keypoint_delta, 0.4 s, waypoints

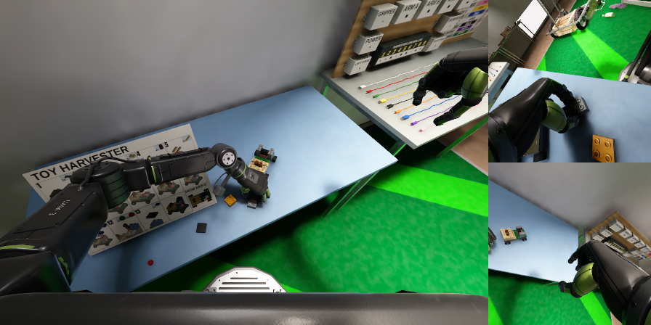R 358 244 305, 0 100 -1, -17 1 99, 27, tips 15 17 124, 15 76 125, 6 43 74, -10 41 66, -21 39 60. L 35 642 306, 0 100 0, -97 0 26, 27, tips 15 -24 124, 24 -66 125, 6 -66 125, -10 -40 63, -21 -40 56. Base. Head 0 54. Camera 1416, 0 81 59, 100 0 0

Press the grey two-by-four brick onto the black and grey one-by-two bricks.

R500500500500500496499500504t500500500i500500500m500500499r500500499l501500500 L507435526512500486486500512t502484496i499510497m500508498r500500496l500499498 B500500500 E501499
